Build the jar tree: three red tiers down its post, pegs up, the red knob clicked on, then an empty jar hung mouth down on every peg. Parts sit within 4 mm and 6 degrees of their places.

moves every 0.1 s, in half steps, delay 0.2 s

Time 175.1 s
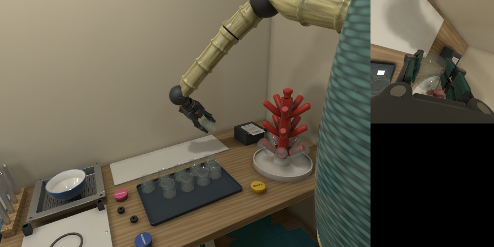C525 R514627520551579534566438543050e568497479

R568468506523526487500
R570466505524526489500
R572466507526526489500
R575468508525526487500
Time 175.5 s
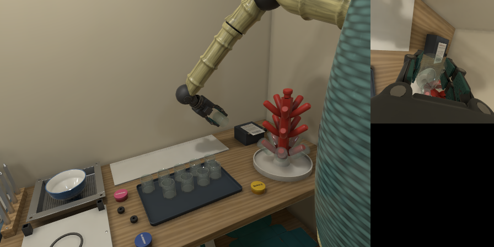C525 R529620522564567536566427518050e569492478

R577468508525526487500
R579468507525524487500
R583466508525524487500
R583468508523526487500
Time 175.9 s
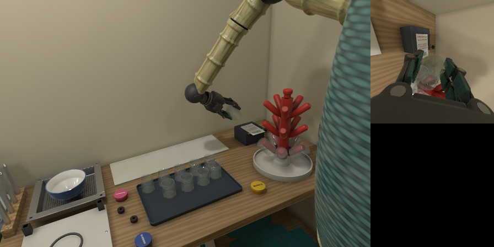C525 R546613524576554535561421490050e572487478

R585470505525526487500
R584470504525524487500
R586472497526522489500
R584476487528522488500
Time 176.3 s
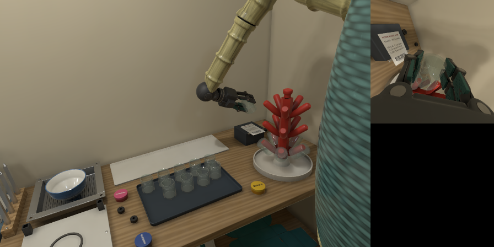C525 R565606525587541529549421464050e576484478

R573486471525522487500
R559496459522520490500
R535502461514512492500
R516506467507508496500
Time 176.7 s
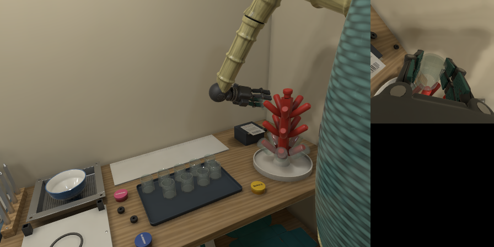C525 R583602521594528521535427442050e580481479

R503504481
hold
R499500498
hold
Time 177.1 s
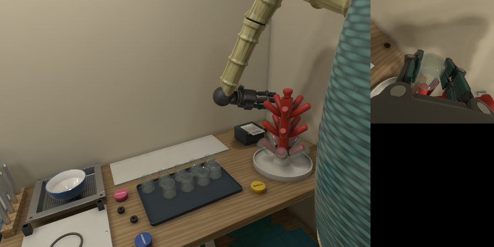C525 R586603516595525518530429436050e580482479

R499498498502500499500
hold
R499502496
R501510489498500499500
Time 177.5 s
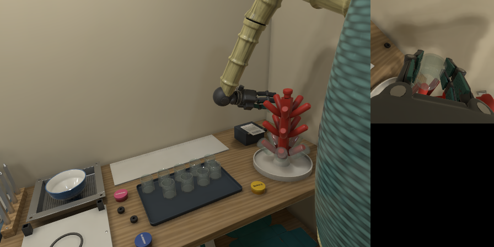C525 R586603516595525518530430436050e580482479

R504522478
R505534465
R505540459500498500500e496526507
R505540459e496528507
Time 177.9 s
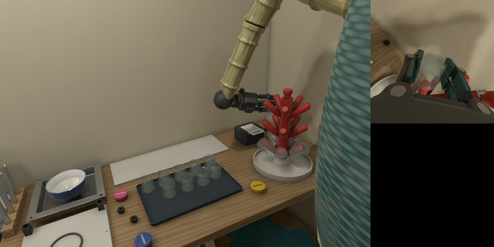C525 R587607512595524518530429437050e579483479

R507538467e491526505
R504532478
R502524485
R501516489
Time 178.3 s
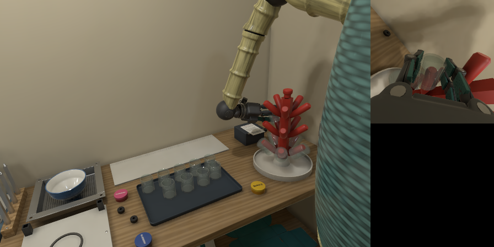C525 R588615505595524519530429437050e577489480

R500508494
hold
hold
hold
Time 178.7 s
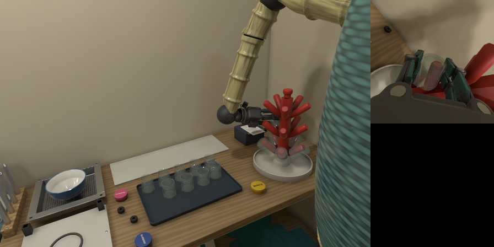C525 R588619503595524518530429437050e576493481

R500500500500500500512
hold
hold
hold
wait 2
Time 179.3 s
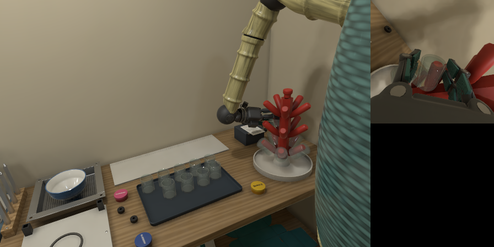C525 R588619503595524518530429437063e576493481

R490490503
R479480508
R461466517
R444454524498500501500
R434458516491502507500
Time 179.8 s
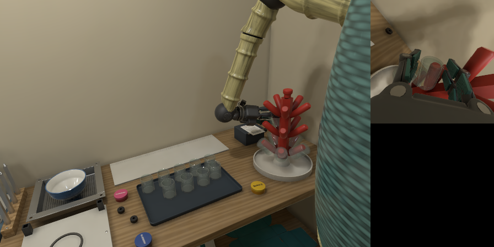C525 R586617504595525518531429437063e575491480

R430472503484504511500
R423490484478504517500
R410502469474504520500
R407510457475502522500
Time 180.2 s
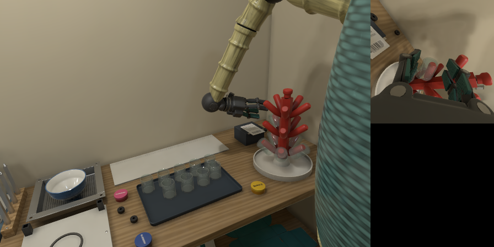C525 R573609507594530515533426441062e573487478

R407514451477502521500
R409514449477502521500e490516501
R409516451477500521500e492520502
R411520448477500523500
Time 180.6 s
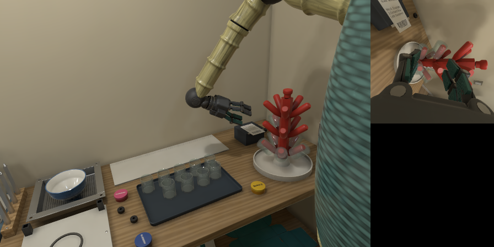C525 R550611497588548505545422457063e571487478

R413520448477500523500
R410518446478500525500
R412518444478500525500
R412518444476498525500
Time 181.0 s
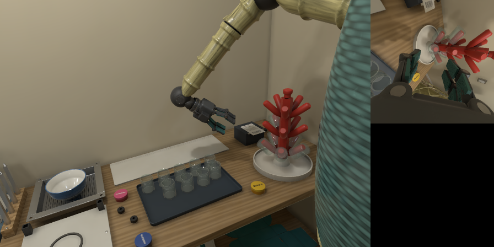C525 R530614486578562496558424470063e568492477

R414520445474496526500
R415522447474496526500
R417522446476496527500
R418520446475496528500
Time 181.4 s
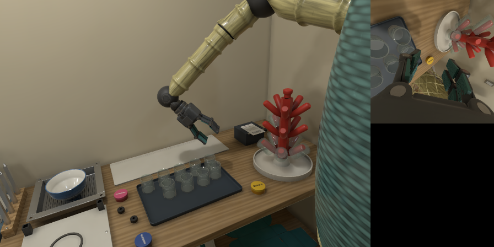C525 R510618474566574485572432485063e564497477

R423518449475494528500
R428520451476494527500
R431522453475494528500
R433522454474494526500
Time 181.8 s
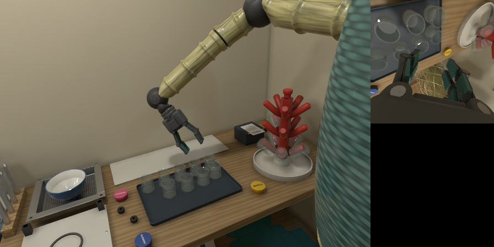C525 R493622463551582473585447500063e561505477

R439522459474494526500
R444522462475492528500
R448524463476492527500
R454524467476492525500
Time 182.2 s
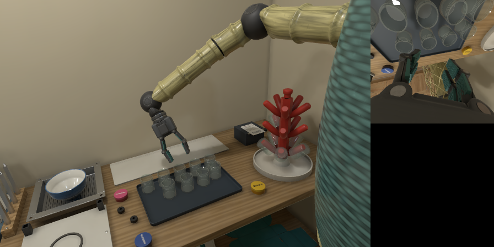C525 R478627454537584459593466514063e560514477

R461526471474490526500
R469528478475492523500
R479528485479494520500
R490522493485494514500
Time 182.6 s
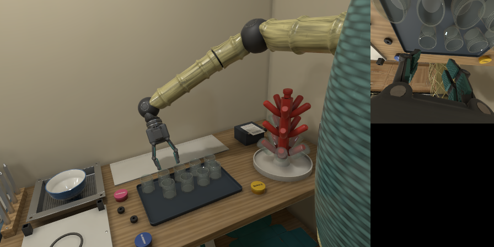C525 R468632447525581446596488526063e559526477

R498516494490496509500
hold
R500502500499500502500
hold
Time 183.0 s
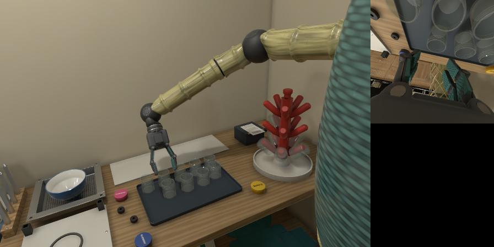C525 R466636446520577439595500530063e561535477

hold
R501512498
R502528499
R500550500
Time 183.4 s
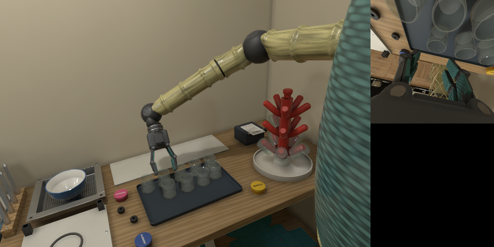C525 R466636446519577439595501530062e561535478

R500566500
R499566498
R499554498
R499536498
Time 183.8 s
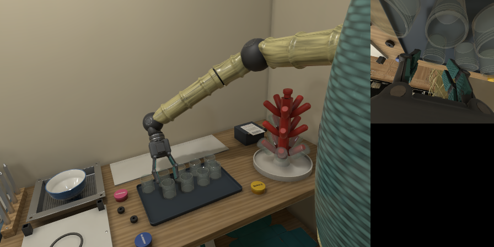C525 R466648446519577439595500530063e559542476

R500520500
R500508500
hold
hold
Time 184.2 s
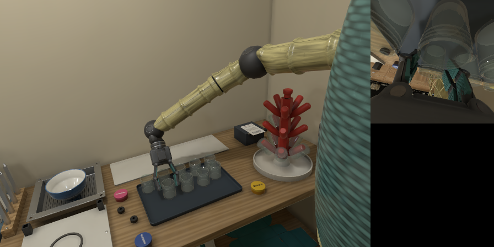C525 R466655446519577439595500530063e557548473

hold
R500500500500500500479
hold
hold
hold
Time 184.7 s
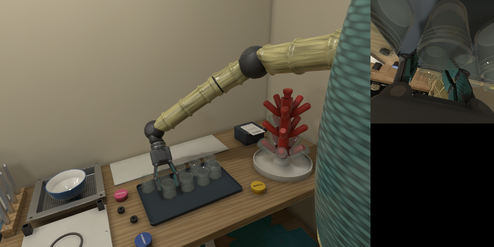C525 R466655446519577439595500530056e558548473

hold
hold
R500486500
R500468500
R500440500
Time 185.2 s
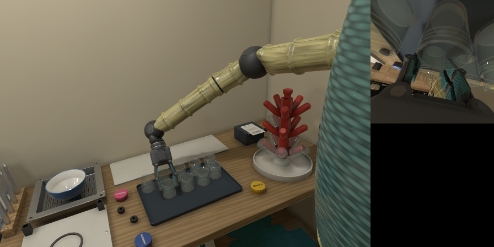C525 R466655446519577439595500530051e558548473

R499422498502500499500
R501424502511496503500
R504442505521490509500
R507456510528486511500
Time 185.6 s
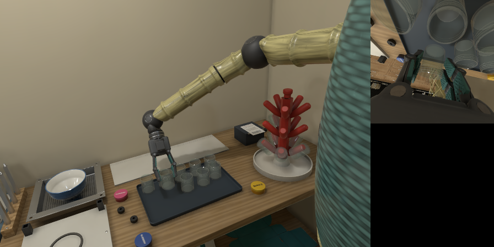C525 R466642446519578441595500530051e560540476

R510468512532486510500
R509474510532488512500e510434506
R510480506533488514500e509438504
R509486502531488516500e509442502
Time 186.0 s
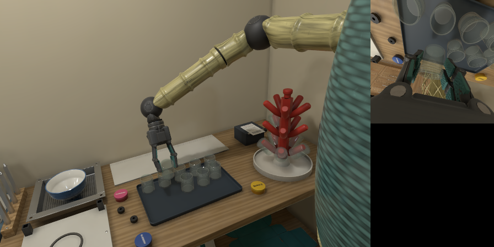C525 R468633448516591461592500539051e563524479

R508492500531488516500
R507498496531488516500
R507500494531490516500
R505506488531490516500
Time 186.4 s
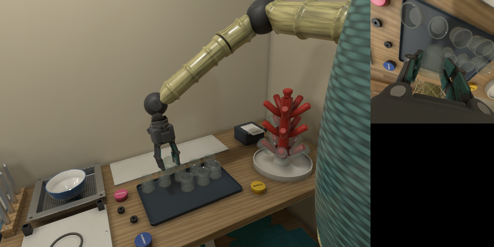C525 R470630449507599485588501548051e565511479

R504510484532490518500
R503514482533492520500
R503518481530494519500
R502522477530494519500e463492477
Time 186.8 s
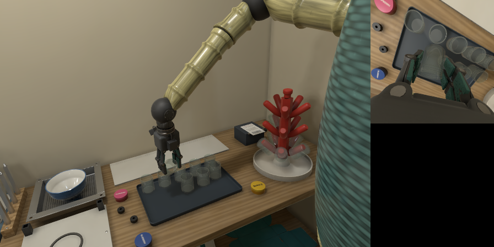C525 R471632446494599510584500554051e561499475

R501526473531494521500e464512481
R500530471531496521500e462532484
R498532469531496522500e460546484
R497536468531498522500
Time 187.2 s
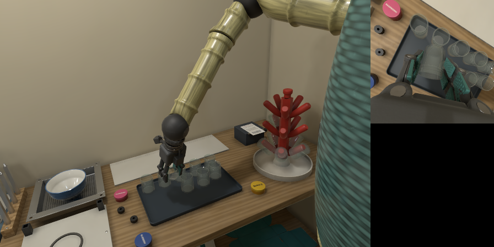C525 R471638441478592531582500558051e553496470

R497540468531500522500
R496540470531502522500
R497538474528502519500
R497536482523502516500
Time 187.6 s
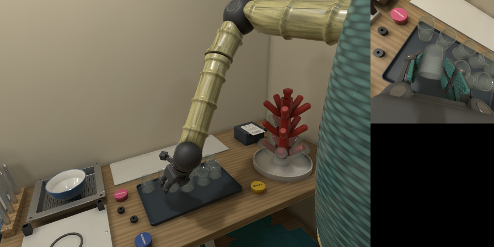C525 R471646434463578551581500559051e543508466

R498534492516502514500
R499538498510502507500
R502538499
R502528499e492520492
